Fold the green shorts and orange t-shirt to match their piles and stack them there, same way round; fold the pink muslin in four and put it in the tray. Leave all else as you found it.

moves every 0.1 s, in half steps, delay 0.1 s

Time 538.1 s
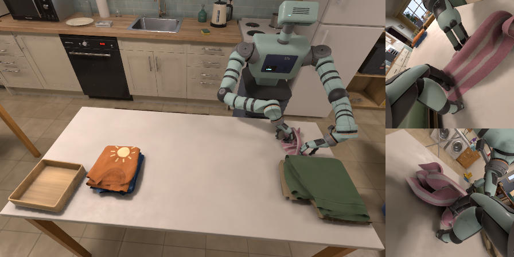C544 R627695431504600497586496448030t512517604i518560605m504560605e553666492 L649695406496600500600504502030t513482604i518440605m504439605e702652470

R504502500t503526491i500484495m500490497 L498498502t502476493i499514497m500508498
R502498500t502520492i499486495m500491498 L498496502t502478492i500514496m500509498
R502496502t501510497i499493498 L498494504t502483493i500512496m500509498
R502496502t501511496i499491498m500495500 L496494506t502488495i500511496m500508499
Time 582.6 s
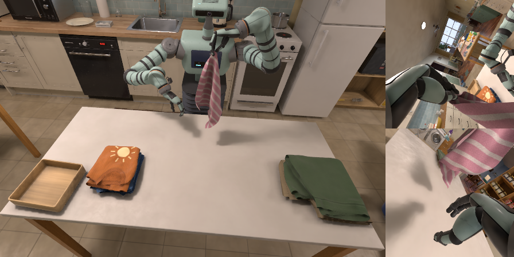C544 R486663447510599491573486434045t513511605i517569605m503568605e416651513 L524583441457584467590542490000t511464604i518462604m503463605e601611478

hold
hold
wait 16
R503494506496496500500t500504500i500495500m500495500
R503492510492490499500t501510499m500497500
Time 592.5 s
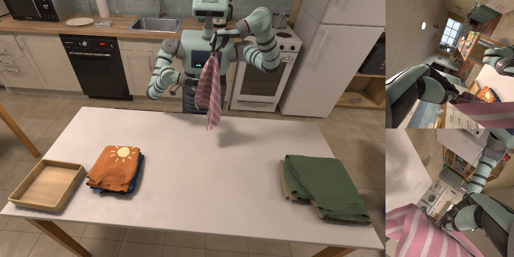C544 R521636449563526427576500565000t511534606i518543606m502541606e447674506 L524583441457584467590542490000t511464604i518462604m503463605e601611478

hold
hold
hold
hold
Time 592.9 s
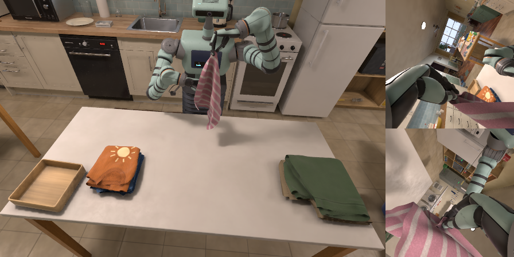C544 R521636449563526427576500565000t510536605i519541605m503541606e447674506 L524583441457584467590542490000t511464604i518462604m503463605e601611478

hold
hold
hold
hold
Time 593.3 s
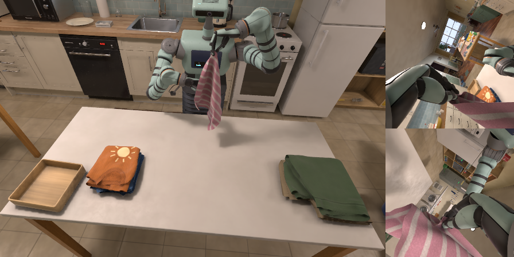C544 R521636449563526427576500565000t510536605i519541605m503541606e447674506 L524583441457584467590542490000t511464604i518462604m503463605e601611478

hold
hold
hold
hold
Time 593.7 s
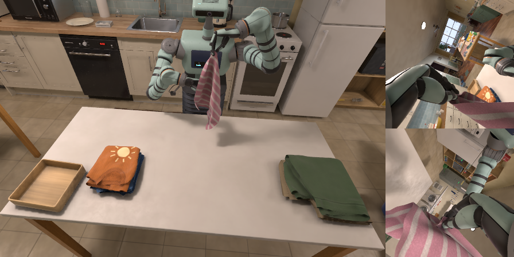C544 R521636449563526427576500565000t510536605i519541605m503541606e447674506 L524583441457584467590542490000t511464604i518462604m503463605e601611478

hold
hold
hold
hold
hold
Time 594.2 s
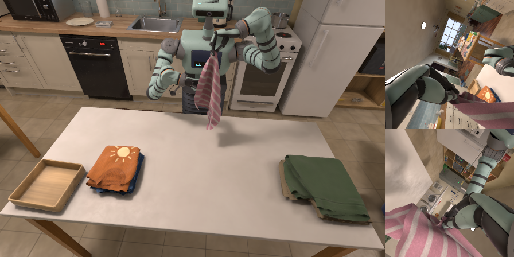C544 R521636449563526427576500565000t510536605i519541605m503541606e447674506 L524583441457584467590542490000t511464604i518462604m503463605e601611478

hold
hold
hold
hold
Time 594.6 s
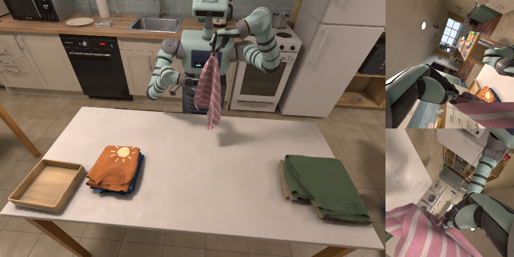C544 R521636449563526427576500565000t510536605i519541605m503541606e447674506 L524583441457584467590542490000t511464604i518462604m503463605e601611478

hold
hold
hold
hold
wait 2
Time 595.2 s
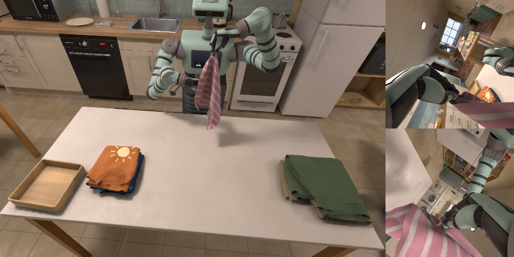C544 R521636449563526427576500565000t510536605i519541605m503541606e447674506 L524583441457584467590542490000t511464604i518462604m503463605e601611478

hold
hold
hold
hold
hold
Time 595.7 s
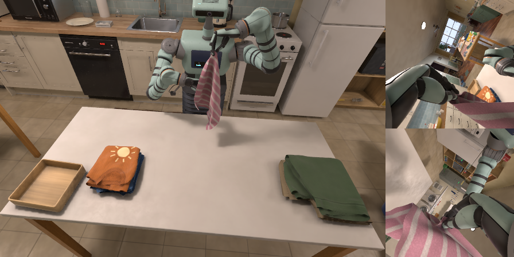C544 R521636449563526427576500565000t510536605i519541605m503541606e447674506 L524583441457584467590542490000t511464604i518462604m503463605e601611478

hold
hold
hold
hold
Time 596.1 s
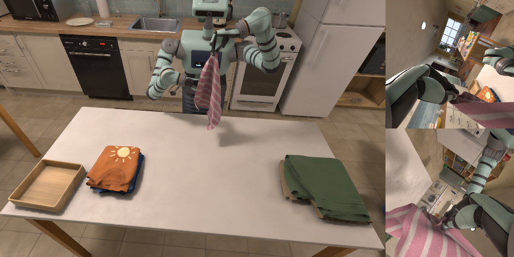C544 R521636449563526427576500565000t510536605i519541605m503541606e447674506 L524583441457584467590542490000t511464604i518462604m503463605e601611478

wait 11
R505496508502502502500 L502500502502496500500
R509494513504504502500 L506502499504490500500
R514490517508506501500 L512502497504484500500
R518490522510508503500 L514504495506480499500
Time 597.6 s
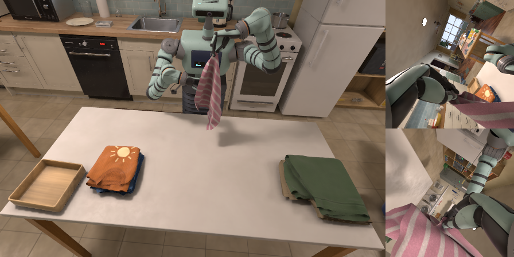C544 R522635451561529426578498563000t510536605i519541605m503541606e447673505 L525584440459585466591542497000t511464604i518462604m503463605e603611478

R522490526512510505500 L515506493508478501500
R525488528514512505500 L517506492510476501500
R525488528514512505500 L519506492510474499500
R523488528514510505500 L517508492510474499500
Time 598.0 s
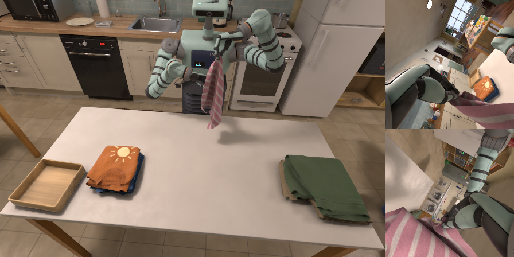C544 R527634457553539425583495556000t510536605i518540605m503541606e447669503 L529586437465587465589542517000t511464604i518462604m503463605e607610479

R523486528514510505500 L515508493510474499500
R525486528516512505500 L517506492510472499500
R524488526516512505500e514476481 L518506494508472499500t506469481
R524488526514510505500 L517508492508474499500
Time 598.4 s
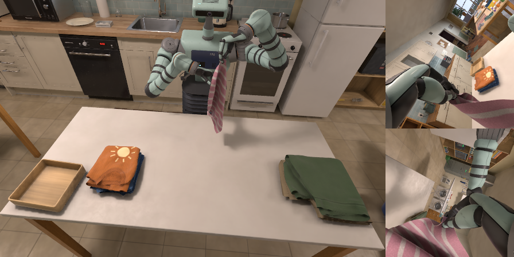C544 R532632462544550426588492547000t510537605i518540605m503541606e448664499 L533588435473590466584540538000t511462604i518462604m503463605e611609481

R524486526514510505500 L517510492510474499500
R524484526514512505500 L518510494510474499500
R524484524514512505500 L516510495510474499500
R524484524514510505500 L516510495510474499500
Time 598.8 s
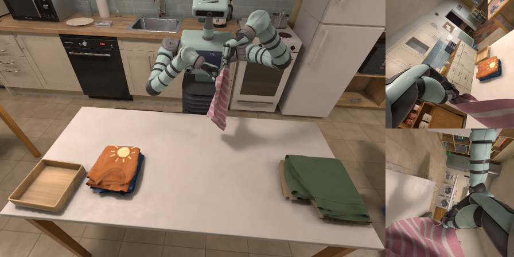C544 R538630467536560428592491538000t510537605i518540605m503542607e451655494 L537591433480593468574536556000t511462603i518462604m503463605e614606483

R522482524514510505500 L518512496508472499500
R522482524514512505500 L518514496508472499500
R524482522514512503500 L516512497510474499500
R524482520514510503500i496478487 L516512497510474501500
